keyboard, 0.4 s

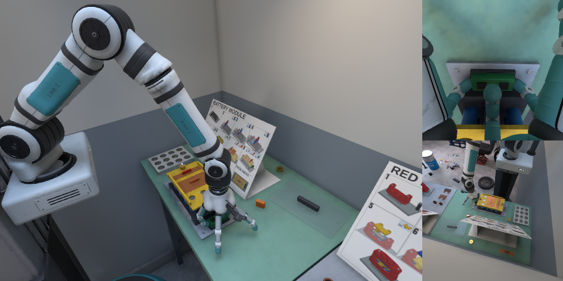R -32 624 557, -6 99 9, -92 -8 37, 106, tips 0 -119 127, 110 -36 131, 25 35 147, 12 -17 93, -40 -14 146. Base. Camera 656, -5 49 87, 100 10 0

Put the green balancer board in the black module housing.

> z9 middle 20 21 4 little -26 -11 4
